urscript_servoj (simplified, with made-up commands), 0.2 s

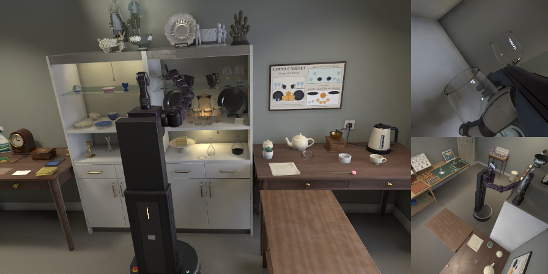R joints 99 10 -58 53 65 -45 89, 708 64 1471, 31 91 -27, 95 -32 2, 55, tips 14 5 105, 18 74 105, 3 72 105, -11 65 102, -23 68 92. Torso joints 797. Base. Camera -1559 -570 1790, 93 13 -35, 11 -99 -6
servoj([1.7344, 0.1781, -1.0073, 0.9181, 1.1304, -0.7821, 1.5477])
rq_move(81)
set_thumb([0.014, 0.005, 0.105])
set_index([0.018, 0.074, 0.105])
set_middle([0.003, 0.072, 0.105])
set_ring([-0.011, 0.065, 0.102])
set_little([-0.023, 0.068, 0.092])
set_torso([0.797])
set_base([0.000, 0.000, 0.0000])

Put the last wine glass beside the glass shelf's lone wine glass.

servoj([1.7341, 0.1776, -1.0067, 0.9155, 1.1326, -0.7827, 1.5454])
rq_move(66)
set_thumb([0.014, 0.002, 0.105])
set_index([0.018, 0.078, 0.105])
set_middle([0.003, 0.076, 0.105])
set_ring([-0.011, 0.070, 0.102])
set_little([-0.023, 0.070, 0.092])
set_base([0.000, 0.000, 0.0002])
